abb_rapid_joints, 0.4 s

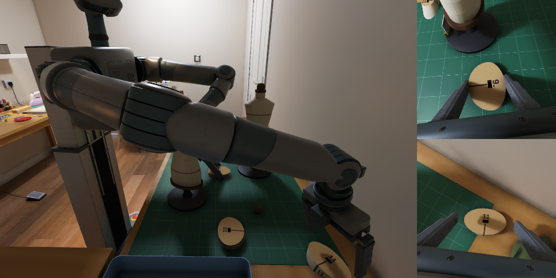R joints 89 37 -113 55 -73 53 -12, 818 -379 72, 26 13 -96, 45 -89 0, 128. L joints 86 6 -127 124 -139 88 142, 498 28 19, 55 9 -83, 17 -99 0, 78. Torso joints 698. Base. Camera 563 -780 528, -13 91 -40, 99 13 -2
T_ROB_R: MoveAbsJ [88.7,36.6,-113.0,55.3,-73.4,53.3,-12.1], vmax, fine, tool0;
T_ROB_R: g_MoveTo 128.0;
T_ROB_L: MoveAbsJ [86.5,6.0,-127.0,123.9,-139.5,88.0,141.9], vmax, fine, tool0;
T_ROB_L: g_MoveTo 78.4;
Set_torso [698.5];
Set_base [0.0,0.0,0.0];

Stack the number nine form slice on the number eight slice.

T_ROB_R: MoveAbsJ [88.8,36.6,-113.0,55.4,-73.6,53.2,-12.0], vmax, fine, tool0;
T_ROB_L: MoveAbsJ [88.1,6.3,-125.4,125.5,-137.3,88.9,141.4], vmax, fine, tool0;
T_ROB_L: g_MoveTo 68.4;
